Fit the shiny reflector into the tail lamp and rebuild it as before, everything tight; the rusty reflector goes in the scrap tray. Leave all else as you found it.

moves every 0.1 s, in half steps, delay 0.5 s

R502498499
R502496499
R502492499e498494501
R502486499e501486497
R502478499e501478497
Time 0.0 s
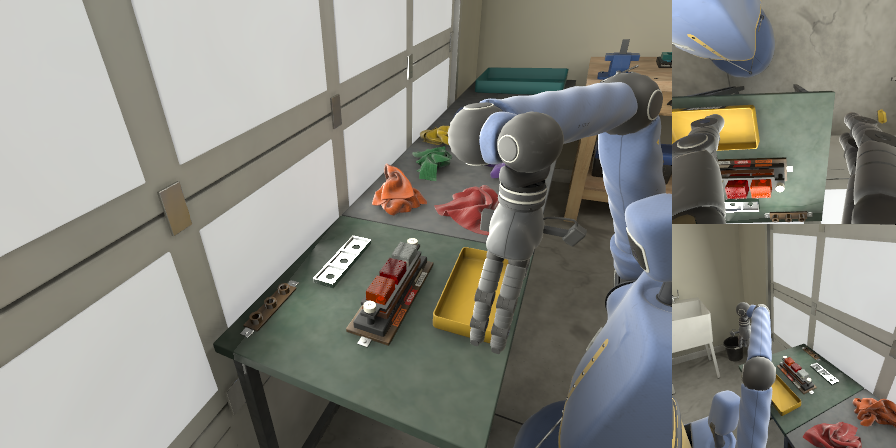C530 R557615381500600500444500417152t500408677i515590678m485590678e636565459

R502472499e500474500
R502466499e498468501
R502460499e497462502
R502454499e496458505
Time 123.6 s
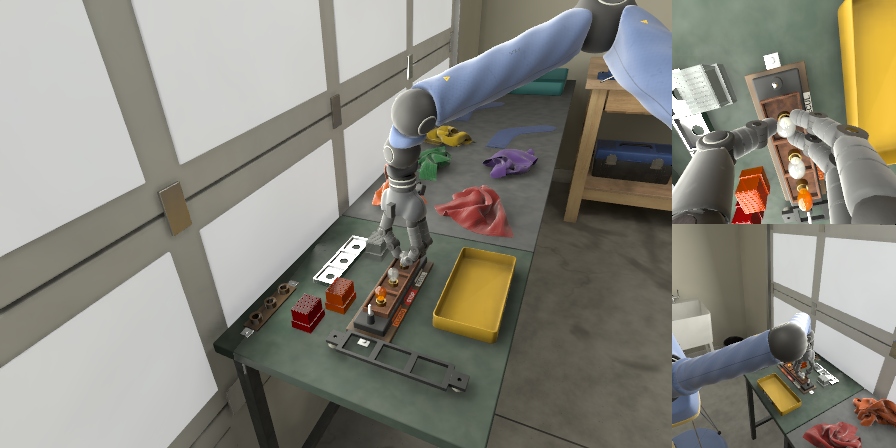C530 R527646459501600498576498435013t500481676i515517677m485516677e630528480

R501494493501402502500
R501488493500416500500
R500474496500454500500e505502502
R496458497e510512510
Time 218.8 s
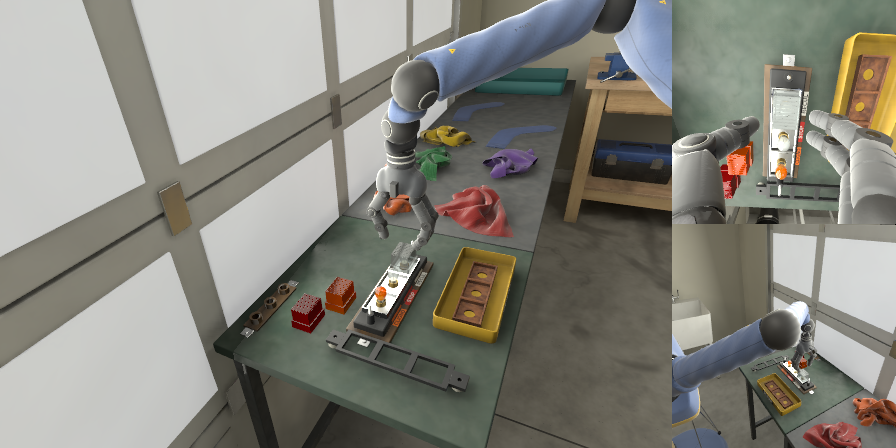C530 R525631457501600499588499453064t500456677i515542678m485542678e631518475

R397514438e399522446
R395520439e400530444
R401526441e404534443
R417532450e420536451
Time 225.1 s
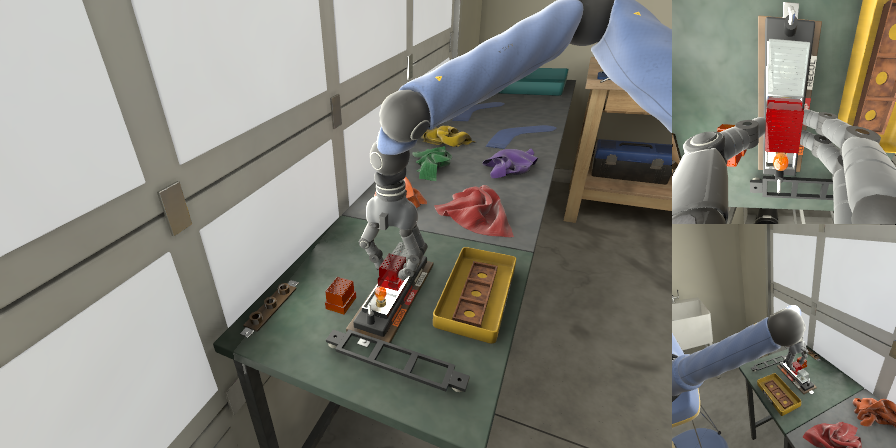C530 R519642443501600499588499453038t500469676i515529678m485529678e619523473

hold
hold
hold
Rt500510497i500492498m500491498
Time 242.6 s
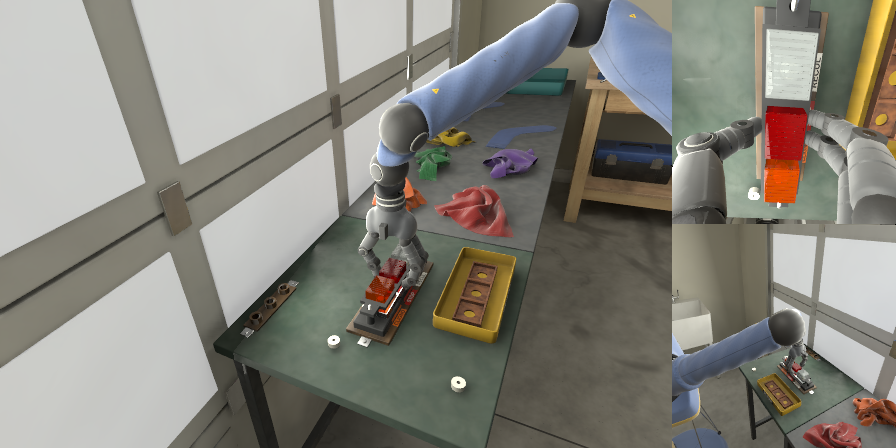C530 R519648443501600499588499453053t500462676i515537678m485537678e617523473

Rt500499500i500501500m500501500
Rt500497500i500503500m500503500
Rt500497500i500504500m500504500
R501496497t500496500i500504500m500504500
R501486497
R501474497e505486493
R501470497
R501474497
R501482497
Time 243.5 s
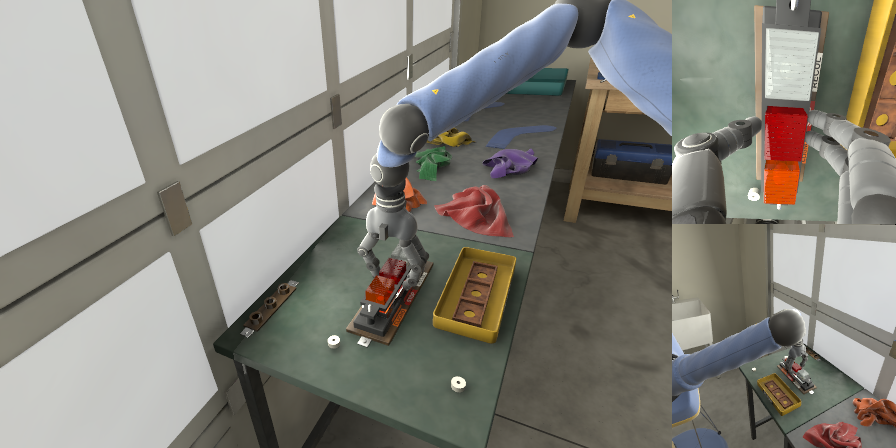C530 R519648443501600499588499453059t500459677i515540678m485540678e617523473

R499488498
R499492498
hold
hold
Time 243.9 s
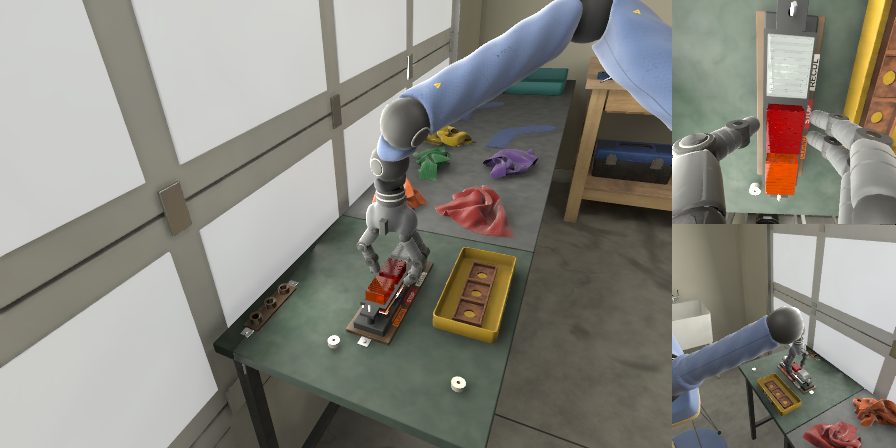C530 R519644443501600499588499453064t500456677i515543678m485543678e618521472

hold
R498478492500502500500t500505500i500495500m500495500
R489460485500510500500
R465454462501528502500t500505500i500495500m500495500
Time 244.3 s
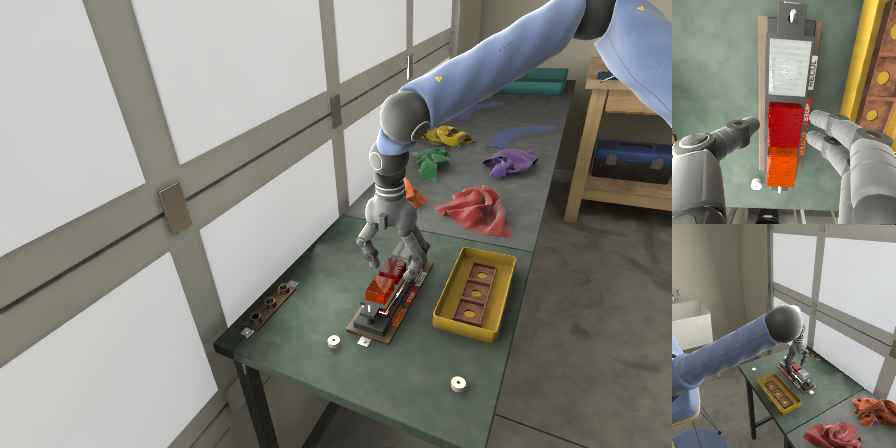C530 R519642443501600499588499453064t500456677i515543678m485543678e619520471

R442462436502546499500t500504500i500495500m500495500
R418482415502562499500t500504499i500497499m500497499e409508457
R408506405500570500500t500502500i500497500m500497500e396522453
R411528406500572500500t500505499i500496499m500496499e393540456
R417542409500570500500t500500501i500501500m500501500e395554460
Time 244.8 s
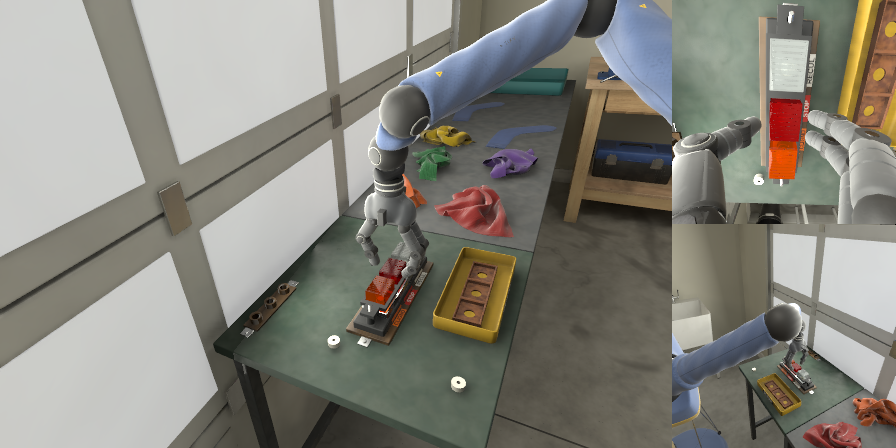C530 R518638442501600498587499450058t500459677i515540678m485540678e619518470

R428554421501560502500i500500501m500500501e409560468
R443562438499546503500i500501501m500501501e427558476
R468554463499528503500
R487540484499512503500
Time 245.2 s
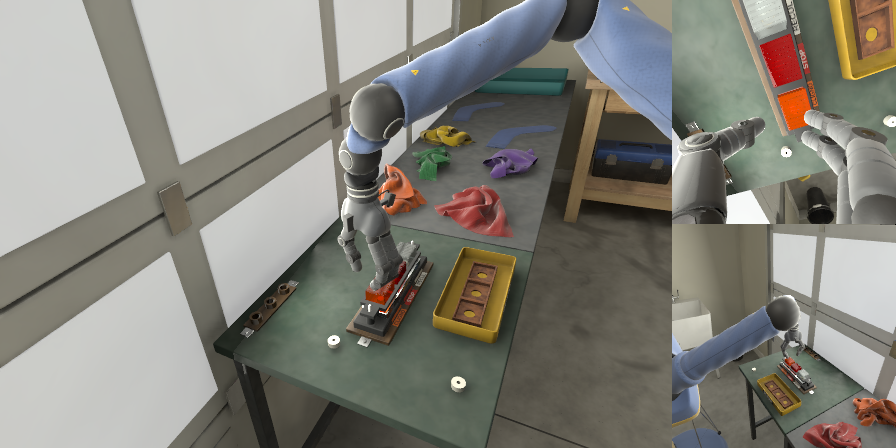C530 R502634426501600499558499419049t500464676i515536678m485535678e602519461

R497524495499504503500
R501514497
R501506497500500500500
hold
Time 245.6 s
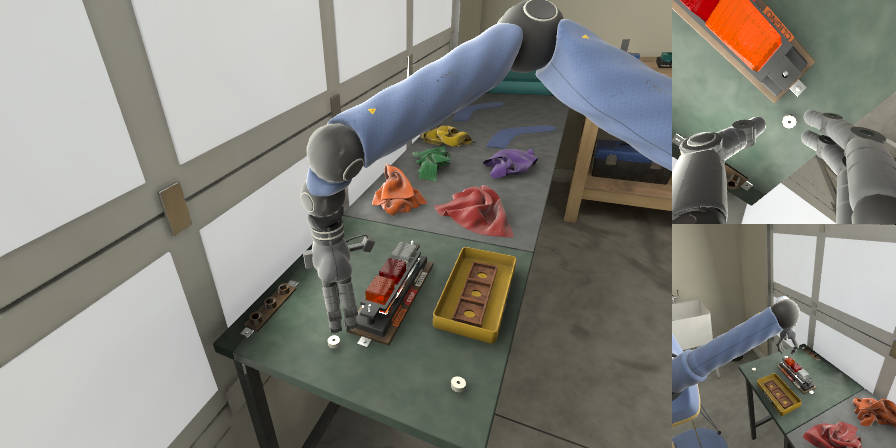C530 R486646410501600499518499402049t500464677i515535678m485535678e582530453

hold
hold
hold
hold
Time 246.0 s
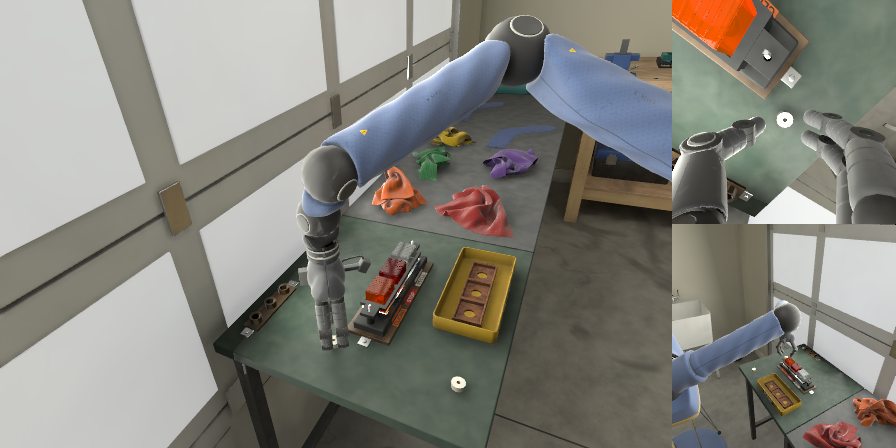C530 R484652407500600498512498401049t500464677i515535678m485535678e579534453

R502498499
hold
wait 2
R501508497t500506500i500494500m500494500
R500518496
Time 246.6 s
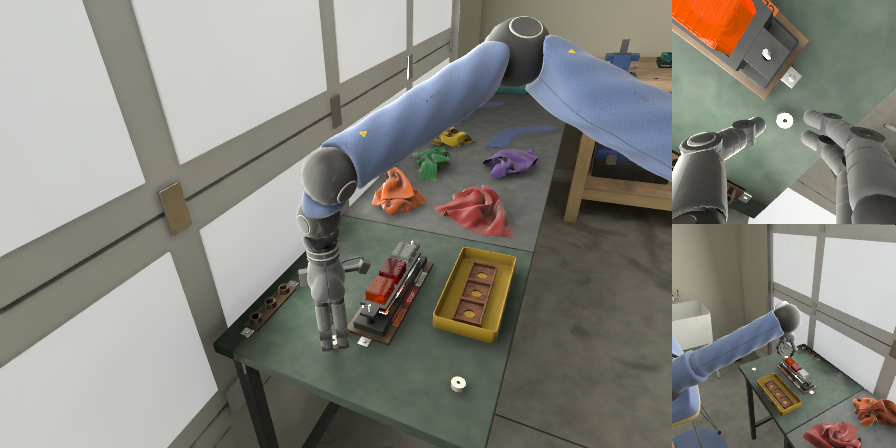C530 R484653407501600498512498401049t500464677i515535678m485535678e579535453

R498522497t500506500i500494500m500494500
R499518498t500506500i500494500m500494500
R501512497t500506500i500494500m500494500
R501508497t500506500i500494500m500494500
R501502497t500506500i500494500m500494500
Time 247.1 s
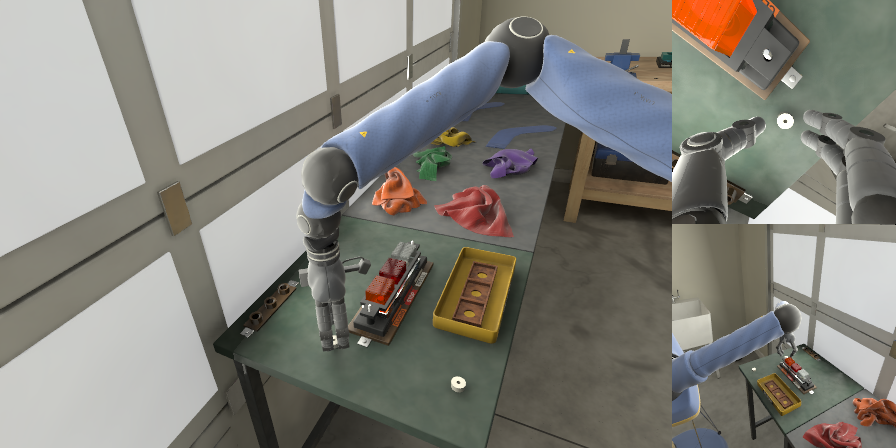C530 R484653408501600498512498401047t500465677i515534678m485534678e579535453

Rt500506500i500494500m500494500
Rt500506500i500494500m500494500
Rt500506500i500494500m500494500
Rt500501500i500494500m500499500
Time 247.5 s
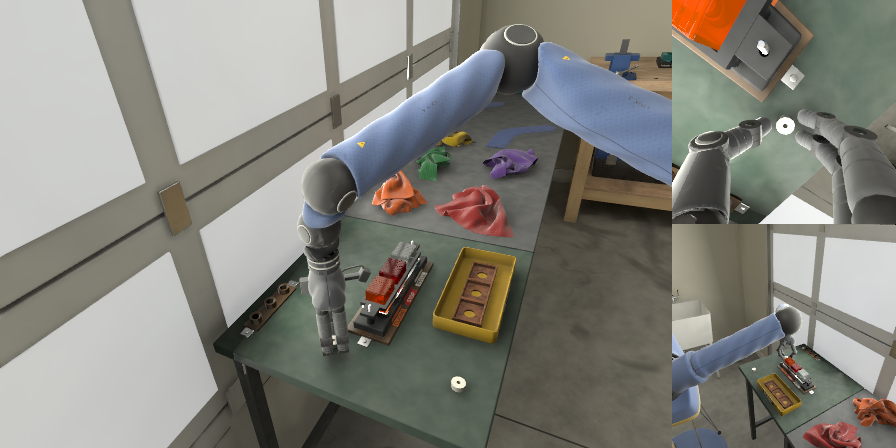C530 R484658408501600498512498401030t500473677i515526678m485526678e577538454

Rt500504498i500497499m500497499
Rt500509496i500495497m500494497
R502496499t500511496i500494497m500493497
R503480498500498500500
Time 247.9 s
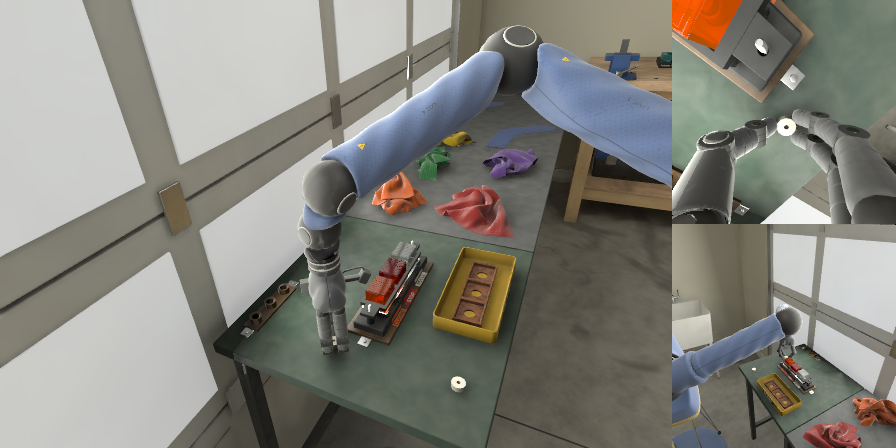C530 R484658407501600498512498401017t500480677i515519678m485519679e577538454

R507460501500492500500m500493498
R524434507500472500500e529454498
R542418513500452500500e549436502
R556418519500436500500i500493497m500492497e561432507
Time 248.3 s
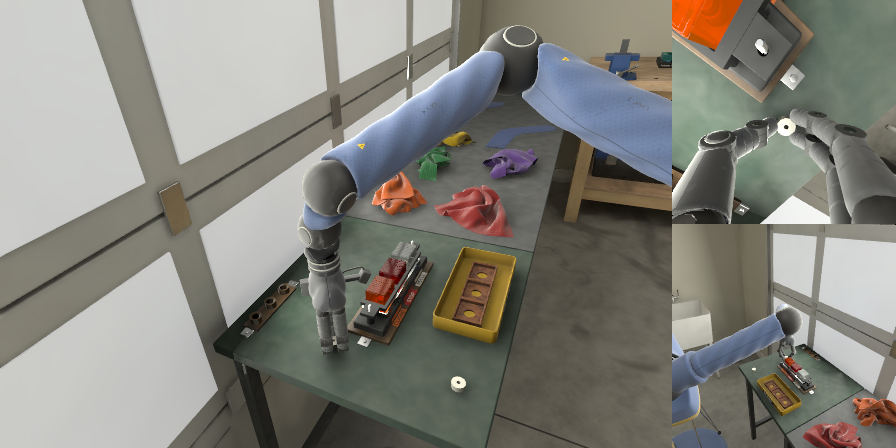C530 R484658407501600498512498401014t500481677i515517679m485518678e577538454

R563432522502430499500t500510496i500492497m500491497
R561446523502428499500t500512496i500491497m500490497
R554462518499434498500t500512495m500490496
R535492510499458498500
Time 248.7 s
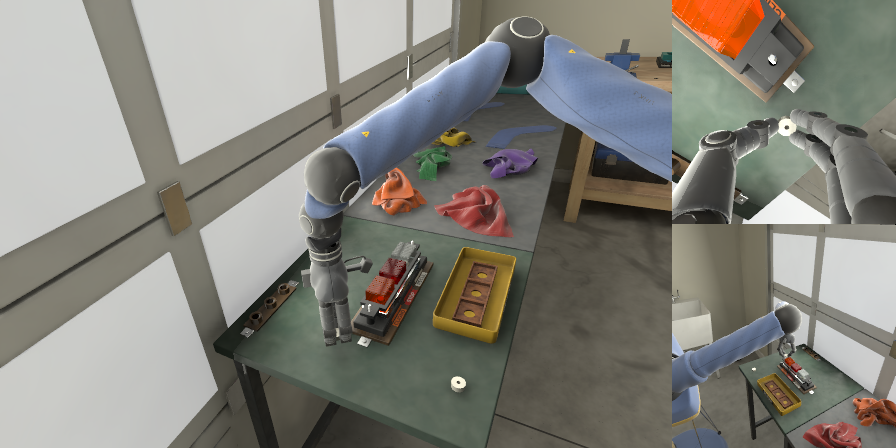C530 R486651409501600498521498402013t500482677i515517678m485518678e581533454

R515516503
R502522499502496499500
R499514498
hold
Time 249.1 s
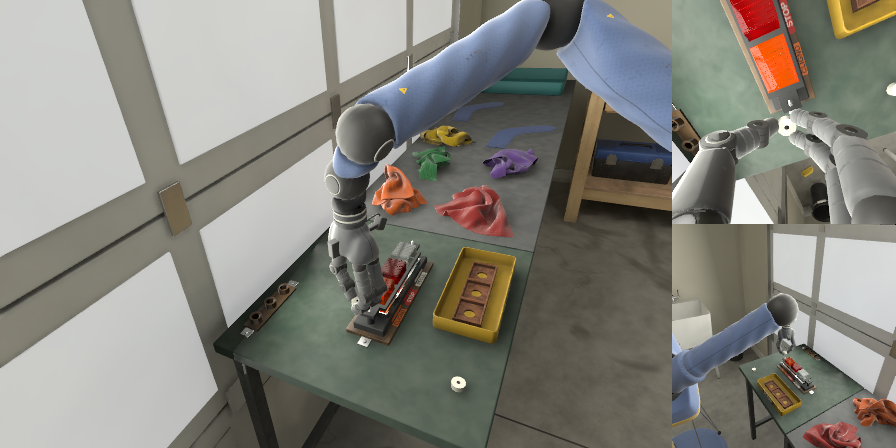C530 R499636413500600499565499424012t500482677i515517678m485518678e595519456

R503500496
hold
hold
hold
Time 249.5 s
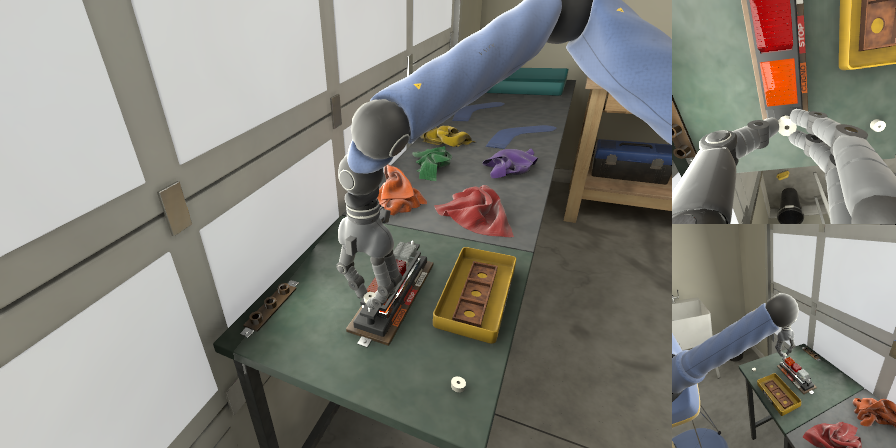C530 R503638415501600499579499438012t500483676i515517678m485518678e599518458

hold
R500496496
hold
hold
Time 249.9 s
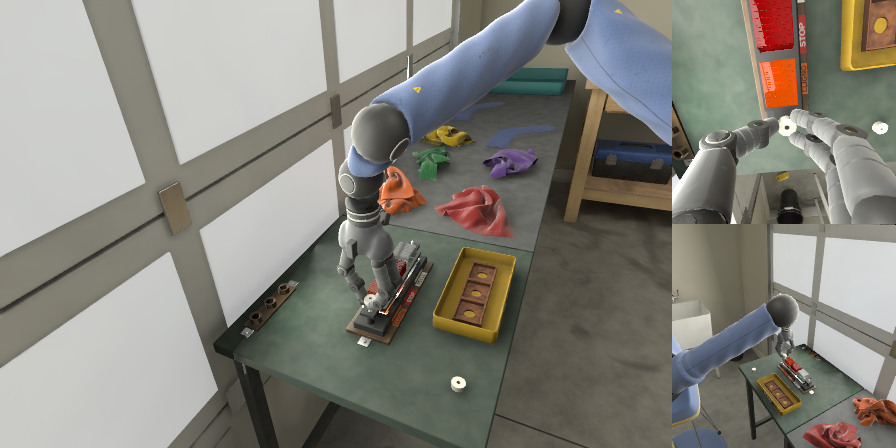C530 R504639415501600499579499438012t500483676i515517678m485518678e599519459

hold
R499500498
R496502497
R496502497499500498500
R495502496e495502498
R498500497
R503498496
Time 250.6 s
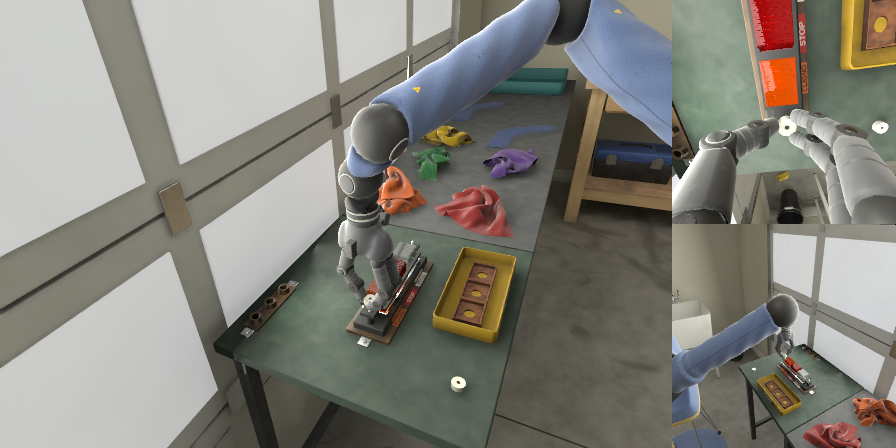C530 R503639415501600499579499438012t500483676i515517678m485518678e598519458

R504498500
R503498501
R501500502
hold
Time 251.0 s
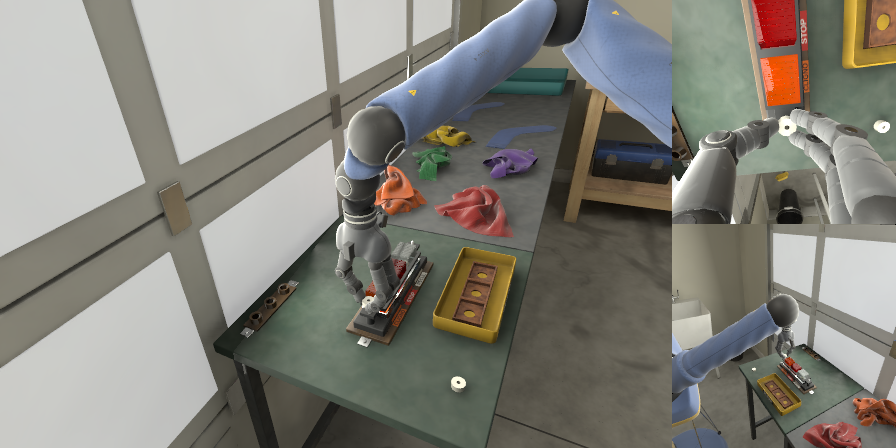C530 R503640415502600499579498438012t500483676i515517678m485518678e597519458

R496498497
hold
R498500497
R500502496
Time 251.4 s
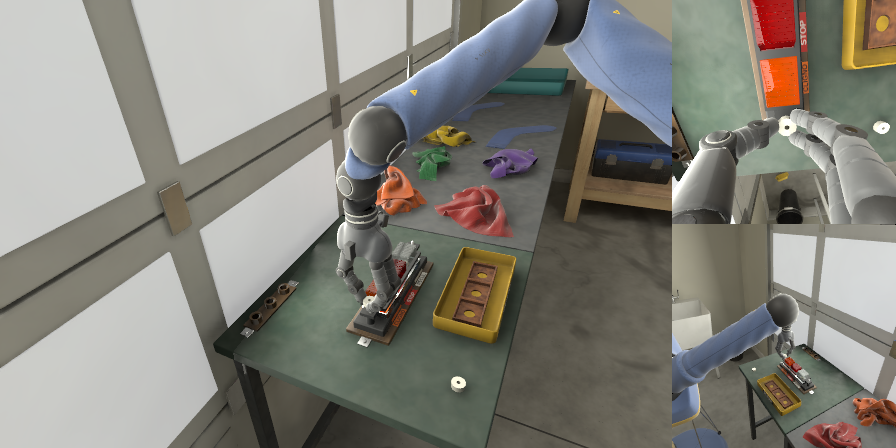C530 R503640415502600499579498438012t500483676i515517678m485518678e598519458

R500506496
R500506496
R501506497
R501506497
